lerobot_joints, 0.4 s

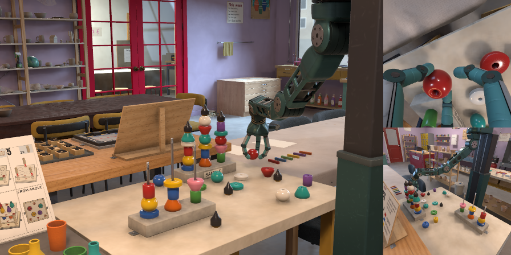R joints 11 43 47 -21 -52 -143, 658 -144 68, 6 2 -100, -76 65 -3, 44, tips 0 -34 152, 19 11 149, -30 18 152. Torso joints 705. Base. Camera -886 930 549, 88 -44 -19, -45 -89 -1
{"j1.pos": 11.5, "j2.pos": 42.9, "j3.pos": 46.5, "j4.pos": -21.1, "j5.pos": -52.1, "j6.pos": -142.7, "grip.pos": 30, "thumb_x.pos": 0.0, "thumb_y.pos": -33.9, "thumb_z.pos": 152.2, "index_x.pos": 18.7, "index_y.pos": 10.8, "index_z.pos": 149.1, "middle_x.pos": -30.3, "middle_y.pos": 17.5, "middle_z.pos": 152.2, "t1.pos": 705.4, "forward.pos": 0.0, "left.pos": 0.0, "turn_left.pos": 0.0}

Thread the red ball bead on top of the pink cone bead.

{"j1.pos": 11.5, "j2.pos": 42.8, "j3.pos": 46.4, "j4.pos": -21.2, "j5.pos": -51.9, "j6.pos": -142.6, "grip.pos": 20, "thumb_x.pos": 0.0, "thumb_y.pos": -25.1, "thumb_z.pos": 149.9, "index_x.pos": 18.3, "index_y.pos": 11.1, "index_z.pos": 149.1, "middle_x.pos": -19.6, "middle_y.pos": 10.7, "middle_z.pos": 149.0, "t1.pos": 748.5, "forward.pos": -0.1, "left.pos": 0.0, "turn_left.pos": 0.0}
